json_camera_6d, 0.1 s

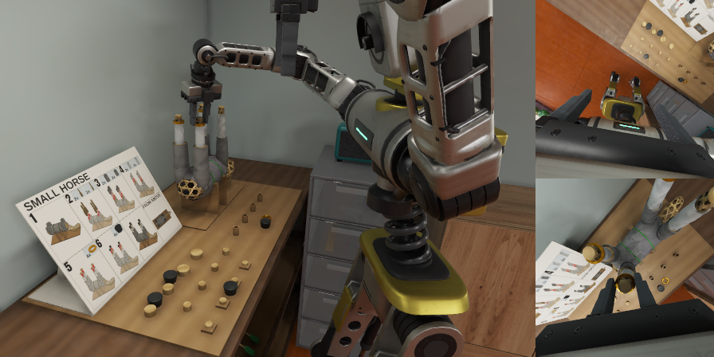R -212 -180 1138, -19 81 56, 77 -23 60, 33. L 27 -186 596, -3 92 40, -5 -40 91, 110. Base. Camera 648, 3 -92 -40
{"right": {"position": [-0.212, -0.180, 1.138], "rotation": [-0.616, -0.538, 0.575, 0.765, -0.235, 0.600], "gripper": 0.033}, "left": {"position": [0.027, -0.186, 0.596], "rotation": [-0.998, -0.011, -0.057, -0.048, -0.401, 0.915], "gripper": 0.110}, "base": [0.000, 0.000, 0.000]}

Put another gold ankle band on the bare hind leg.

{"right": {"position": [-0.212, -0.180, 1.137], "rotation": [-0.616, -0.538, 0.575, 0.765, -0.234, 0.600], "gripper": 0.050}, "left": {"position": [0.027, -0.186, 0.596], "rotation": [-0.998, -0.011, -0.057, -0.048, -0.401, 0.915], "gripper": 0.110}, "base": [0.000, 0.000, 0.000]}
